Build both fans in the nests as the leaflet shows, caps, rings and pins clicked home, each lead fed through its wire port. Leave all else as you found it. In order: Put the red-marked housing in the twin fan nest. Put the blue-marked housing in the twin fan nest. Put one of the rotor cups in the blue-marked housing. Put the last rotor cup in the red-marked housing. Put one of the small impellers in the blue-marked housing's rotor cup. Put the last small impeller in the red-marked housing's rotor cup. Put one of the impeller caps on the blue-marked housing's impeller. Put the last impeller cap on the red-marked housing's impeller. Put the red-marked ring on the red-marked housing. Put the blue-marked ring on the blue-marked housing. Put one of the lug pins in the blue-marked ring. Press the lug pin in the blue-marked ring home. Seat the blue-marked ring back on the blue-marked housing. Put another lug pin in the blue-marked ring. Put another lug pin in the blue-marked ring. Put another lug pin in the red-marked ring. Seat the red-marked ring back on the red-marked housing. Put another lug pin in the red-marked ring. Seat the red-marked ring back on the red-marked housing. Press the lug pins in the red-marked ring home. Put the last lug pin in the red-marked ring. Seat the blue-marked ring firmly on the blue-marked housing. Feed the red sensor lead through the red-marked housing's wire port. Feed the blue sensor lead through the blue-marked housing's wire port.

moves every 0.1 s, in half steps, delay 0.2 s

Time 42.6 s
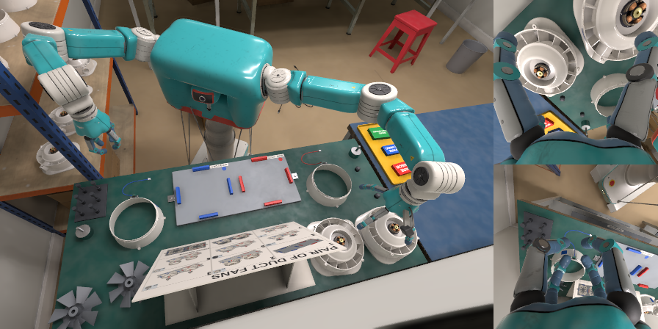C557 R408647355500600501597500478028t500479623i520500623m500521623r480500623e366607412 L611661313499600500412499452126t500591611i590500612m500410612r409500611e604620384

L547516485499490498500
L526512491
L510502497499498498500
hold
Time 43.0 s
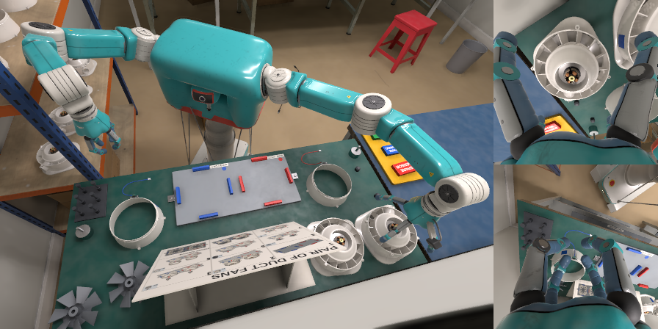C557 R408647355500600501597500478028t500479623i520500623m500521623r480500623e366607412 L625665308500600500417500444126t500591611i590500612m500410612r409500611e598623375

hold
hold
hold
hold
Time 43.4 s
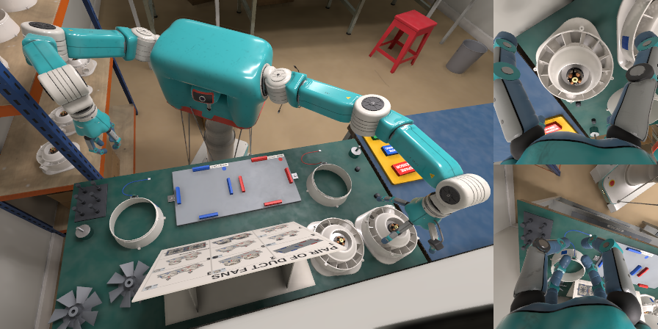C557 R408646355500600501597500478028t500479623i520500623m500521623r480500623e366607412 L625666308500600500417500444126t500591611i590500612m500410612r409500611e598623374

hold
hold
hold
L501494502
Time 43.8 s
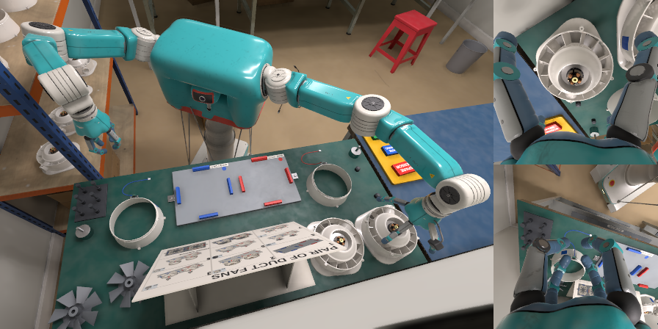C557 R408647355500600501597500478028t500479623i520500623m500521623r480500623e366607412 L625666308500600500417500444126t500591611i590500612m500410612r409500611e598623374

hold
hold
L500502503
L502520506501500502500
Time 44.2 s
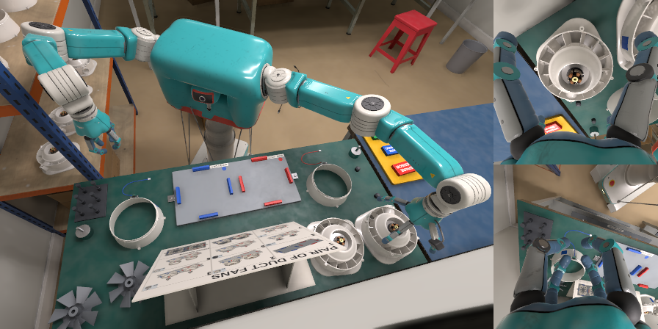C557 R408647355500600501597500478028t500479623i520500623m500521623r480500623e366607412 L625665308500600500417500444126t500591611i590500612m500410612r409500611e597623374

L505538506
L505550506
L504556505
L503552503500500500500
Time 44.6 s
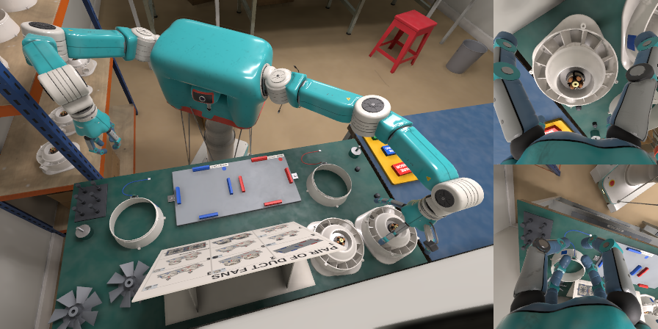C557 R408647355500600501597500478028t500479623i520500623m500521623r480500623e366607412 L626670308500600500417500444126t500591611i590500612m500410612r409500611e599625375

L500542500
L498522501
L500506503
hold
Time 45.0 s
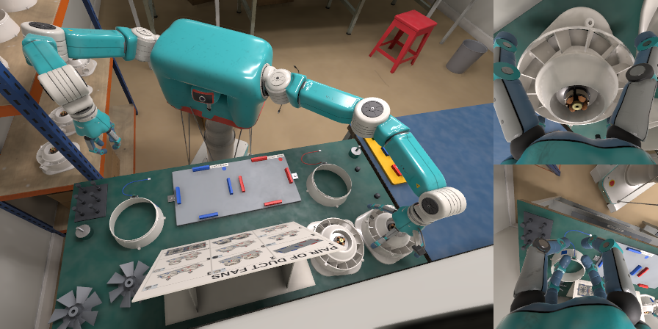C557 R408647355500600501597500478028t500479623i520500623m500521623r480500623e366607412 L626682309500600501417500444126t500591611i590500612m500410612r409500611e601628376

hold
hold
Lt500494505i495500504m500505504r505500504
hold
